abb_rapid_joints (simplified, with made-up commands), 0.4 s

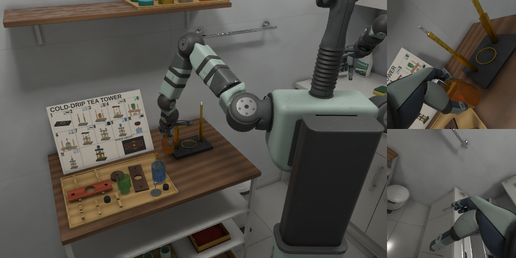R joints 163 52 57 126 75 -16 -20, 418 -237 428, 0 0 -100, 100 0 0, 81, tips 13 -10 103, 18 89 104, 3 90 105, -11 90 102. L joints 132 30 -46 118 -36 25 -31, 376 485 130, 0 1 -100, -94 -34 -1, 51, tips 13 -6 104, 20 -70 105, 6 -70 105, -8 -33 49. Torso joints 758. Base. Camera -768 359 879, 85 1 -52, 1 -100 0
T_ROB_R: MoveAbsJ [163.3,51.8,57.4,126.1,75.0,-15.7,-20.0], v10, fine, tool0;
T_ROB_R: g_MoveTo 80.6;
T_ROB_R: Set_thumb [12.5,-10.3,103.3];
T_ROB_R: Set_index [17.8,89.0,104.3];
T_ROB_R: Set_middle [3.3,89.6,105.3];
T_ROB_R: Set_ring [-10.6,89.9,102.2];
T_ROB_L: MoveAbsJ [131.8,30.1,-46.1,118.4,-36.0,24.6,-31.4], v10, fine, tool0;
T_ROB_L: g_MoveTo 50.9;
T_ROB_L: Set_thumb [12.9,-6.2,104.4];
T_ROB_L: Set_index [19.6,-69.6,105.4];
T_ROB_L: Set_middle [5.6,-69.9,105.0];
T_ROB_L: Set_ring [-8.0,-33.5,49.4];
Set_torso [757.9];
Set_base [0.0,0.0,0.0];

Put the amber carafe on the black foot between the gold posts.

T_ROB_R: MoveAbsJ [163.4,51.9,57.4,126.2,75.0,-15.7,-20.0], v10, fine, tool0;
T_ROB_L: MoveAbsJ [127.0,11.2,-26.0,128.4,-13.3,38.1,-0.1], v300, fine, tool0;
T_ROB_L: g_MoveTo 36.1;
T_ROB_L: Set_thumb [13.8,-24.3,102.5];
T_ROB_L: Set_index [18.9,-60.6,104.5];
T_ROB_L: Set_middle [5.4,-60.8,103.2];
T_ROB_L: Set_ring [-8.0,-34.5,47.4];
Set_base [0.0,-0.1,0.0];
